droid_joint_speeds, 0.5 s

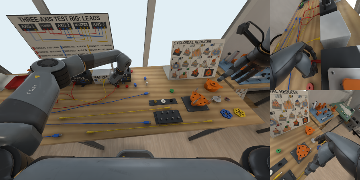R joints 65 124 -54 117 -84 84 -98, 419 -402 285, -1 25 -97, 41 -88 -23, 96, tips 17 -13 122, 29 106 123, 6 107 125, -18 107 121. L joints 80 36 -85 60 -102 96 -14, 614 149 33, 25 -8 -96, 51 -83 21, 0, tips 15 -35 107, 25 -55 109, 6 -45 63, -14 -43 57. Torso joints 650. Base. Camera 126 0 559, 62 0 -78, 1 -100 0

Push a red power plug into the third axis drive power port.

[0.00, -0.01, 0.00, 0.00, 0.00, 0.00, 0.00, 0.00, 0.000, 0.000, 0.000, 0.000, 0.000, 0.000, 0.000, 0.000, 0.000, 0.000, 0.000, 0.000, 0.00, -0.03, 0.00, -0.06, -0.01, -0.01, -0.03, 1.00, -0.001, 0.007, 0.004, 0.000, -0.006, 0.004, 0.000, 0.000, 0.000, 0.000, 0.000, 0.000, 0.000, 0.000, 0.000, 0.002]
